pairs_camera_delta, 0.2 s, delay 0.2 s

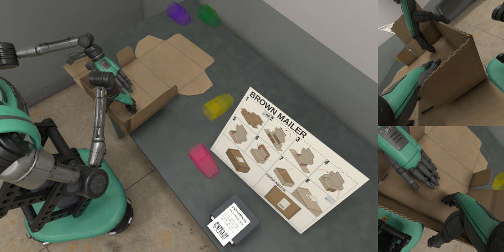R -288 -61 1091, -36 67 65, 68 -29 67, 96, tips 15 -11 123, 21 105 124, 4 107 125, -13 107 122, -28 105 102. L -339 -173 1227, 5 53 85, -72 -57 40, 30, tips 55 -104 74, 27 -144 97, 5 -155 100, -18 -145 97, -39 -121 88. Base. Camera 1794, 2 -49 -87

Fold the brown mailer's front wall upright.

R: position x=+1 y=+4 z=+9 rotation rx=-0.2 ry=-0.1 rz=+0.1 grip=-1 thumb thumb_x=+0 thumb_y=+3 thumb_z=+0 index index_x=+0 index_y=+0 index_z=+0 middle middle_x=+0 middle_y=+0 middle_z=+0 ring ring_x=+0 ring_y=+1 ring_z=+0 little little_x=-1 little_y=+0 little_z=+0 | L: position x=-7 y=+6 z=+13 rotation rx=+2.8 ry=-3.1 rz=+3.1 grip=-15 thumb thumb_x=+1 thumb_y=+0 thumb_z=+0 index index_x=+0 index_y=+1 index_z=+1 middle middle_x=+7 middle_y=+31 middle_z=+24 ring ring_x=+0 ring_y=+0 ring_z=+0 little little_x=-1 little_y=-2 little_z=-3 | base forward=+0 left=+0 turn_left=+0.0
